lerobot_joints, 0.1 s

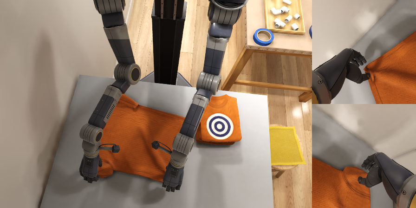R joints -18 40 41 57 -18 -53 -11, 652 -229 828, 0 0 -100, 99 -11 0, 35, tips 15 22 124, 21 71 125, 4 72 125, -12 73 122, -28 75 109. L joints -2 37 -18 56 6 -55 8, 642 86 828, 0 0 -100, -98 18 0, 35, tips 15 -22 124, 21 -72 126, 4 -72 126, -12 -73 122, -28 -75 109. Torso joints 639. Base. Camera 739 56 1890, -38 -6 -92, -13 99 -1
{"right_j1.pos": -17.7, "right_j2.pos": 39.8, "right_j3.pos": 40.5, "right_j4.pos": 57.4, "right_j5.pos": -17.9, "right_j6.pos": -53.2, "right_j7.pos": -11.4, "right_grip.pos": 36, "right_thumb_x.pos": 14.8, "right_thumb_y.pos": 22.0, "right_thumb_z.pos": 124.2, "right_index_x.pos": 20.7, "right_index_y.pos": 71.5, "right_index_z.pos": 125.1, "right_middle_x.pos": 4.4, "right_middle_y.pos": 72.1, "right_middle_z.pos": 125.0, "right_ring_x.pos": -12.4, "right_ring_y.pos": 72.5, "right_ring_z.pos": 121.7, "right_little_x.pos": -28.0, "right_little_y.pos": 74.8, "right_little_z.pos": 109.1, "left_j1.pos": -1.9, "left_j2.pos": 36.8, "left_j3.pos": -17.9, "left_j4.pos": 56.4, "left_j5.pos": 5.8, "left_j6.pos": -55.1, "left_j7.pos": 7.8, "left_grip.pos": 36, "left_thumb_x.pos": 15.2, "left_thumb_y.pos": -22.3, "left_thumb_z.pos": 124.3, "left_index_x.pos": 20.8, "left_index_y.pos": -72.1, "left_index_z.pos": 125.7, "left_middle_x.pos": 4.1, "left_middle_y.pos": -71.9, "left_middle_z.pos": 125.8, "left_ring_x.pos": -12.3, "left_ring_y.pos": -72.9, "left_ring_z.pos": 121.7, "left_little_x.pos": -27.7, "left_little_y.pos": -74.6, "left_little_z.pos": 109.1, "t1.pos": 639.2, "forward.pos": 0.0, "left.pos": 0.0, "turn_left.pos": 0.0}

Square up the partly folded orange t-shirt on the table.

{"right_j1.pos": -16.5, "right_j2.pos": 39.6, "right_j3.pos": 40.4, "right_j4.pos": 55.2, "right_j5.pos": -16.6, "right_j6.pos": -51.3, "right_j7.pos": -13.2, "right_grip.pos": 37, "right_thumb_x.pos": 14.6, "right_thumb_y.pos": 21.5, "right_thumb_z.pos": 124.2, "right_index_x.pos": 20.8, "right_index_y.pos": 70.6, "right_index_z.pos": 124.6, "right_middle_x.pos": 4.4, "right_middle_y.pos": 71.6, "right_middle_z.pos": 124.5, "right_ring_x.pos": -12.4, "right_ring_y.pos": 72.4, "right_ring_z.pos": 121.7, "right_little_x.pos": -27.9, "right_little_y.pos": 74.6, "right_little_z.pos": 109.1, "left_j1.pos": -2.2, "left_j2.pos": 37.0, "left_j3.pos": -17.8, "left_j4.pos": 53.7, "left_j5.pos": 5.8, "left_j6.pos": -52.6, "left_j7.pos": 7.7, "left_grip.pos": 36, "left_thumb_x.pos": 15.5, "left_thumb_y.pos": -21.6, "left_thumb_z.pos": 124.4, "left_index_x.pos": 20.7, "left_index_y.pos": -72.4, "left_index_z.pos": 125.8, "left_middle_x.pos": 4.1, "left_middle_y.pos": -71.7, "left_middle_z.pos": 125.9, "left_ring_x.pos": -12.3, "left_ring_y.pos": -72.8, "left_ring_z.pos": 121.7, "left_little_x.pos": -27.6, "left_little_y.pos": -74.4, "left_little_z.pos": 109.1, "t1.pos": 639.2, "forward.pos": -0.1, "left.pos": -0.1, "turn_left.pos": 0.0}
